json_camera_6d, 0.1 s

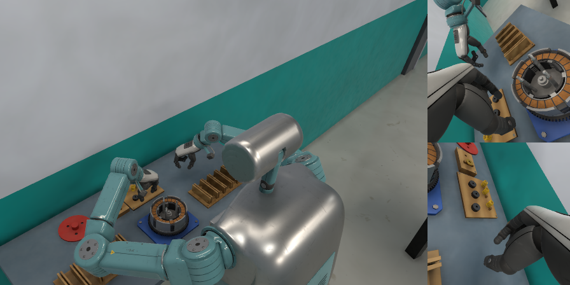R -124 99 1556, -8 73 68, -99 -10 -1, 14, tips 15 26 125, 16 67 125, 6 43 74. L -242 189 1356, -17 76 63, -56 46 -69, 25, tips 15 -20 124, 15 -75 126, 6 -44 74. Base. Camera 1142, 9 -78 -62
{"right": {"position": [-0.124, 0.099, 1.556], "rotation": [-0.060, 0.680, -0.731, -0.995, -0.101, -0.012], "gripper": 0.014, "thumb": [0.015, 0.026, 0.125], "index": [0.016, 0.067, 0.125], "middle": [0.006, 0.043, 0.074]}, "left": {"position": [-0.242, 0.189, 1.356], "rotation": [0.813, 0.467, -0.347, -0.558, 0.456, -0.693], "gripper": 0.025, "thumb": [0.015, -0.020, 0.124], "index": [0.015, -0.075, 0.126], "middle": [0.006, -0.044, 0.074]}, "base": [0.000, 0.000, 0.000]}

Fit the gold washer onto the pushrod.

{"right": {"position": [-0.124, 0.099, 1.556], "rotation": [-0.060, 0.680, -0.731, -0.995, -0.101, -0.012], "gripper": 0.014, "thumb": [0.015, 0.026, 0.125], "index": [0.015, 0.068, 0.126], "middle": [0.006, 0.043, 0.074]}, "left": {"position": [-0.272, 0.191, 1.366], "rotation": [0.832, 0.488, -0.262, -0.505, 0.475, -0.721], "gripper": 0.022, "thumb": [0.015, -0.021, 0.124], "index": [0.015, -0.071, 0.126], "middle": [0.006, -0.044, 0.074]}, "base": [0.000, 0.000, 0.000]}
